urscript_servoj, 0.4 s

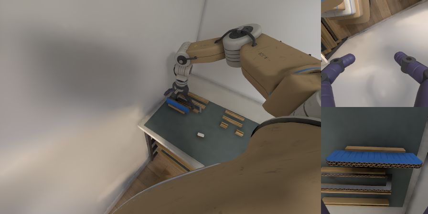R joints 86 37 -116 66 -62 8 99, 446 -388 75, 0 0 -100, 92 39 0, 126, tips 0 -94 132, 0 94 134. L joints 10 143 49 130 -76 74 69, 180 297 503, 0 1 -100, 4 100 1, 60, tips 0 39 146, 0 -38 146. Torso joints 588. Base. Head -31 52. Camera 80 -40 651, 53 -32 -78, -52 -85 0
servoj([1.5018, 0.6474, -2.0289, 1.1501, -1.0799, 0.1392, 1.7216]) # right
rq_move(0) # right
set_thumb([0.000, -0.094, 0.132]) # right
set_index([0.000, 0.094, 0.134]) # right
servoj([0.1748, 2.4910, 0.8517, 2.2634, -1.3305, 1.2836, 1.2039]) # left
rq_move(134) # left
set_thumb([0.000, 0.039, 0.146]) # left
set_index([0.000, -0.038, 0.146]) # left
set_torso([0.588])
set_base([0.000, 0.000, 0.0000])
set_head([-0.5492, 0.8996])

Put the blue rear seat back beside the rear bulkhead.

servoj([1.4596, 0.6245, -2.0331, 1.0970, -1.0491, 0.1431, 1.7047]) # right
set_thumb([0.000, -0.094, 0.133]) # right
rq_move(133) # left
set_base([0.000, 0.000, 0.0003])
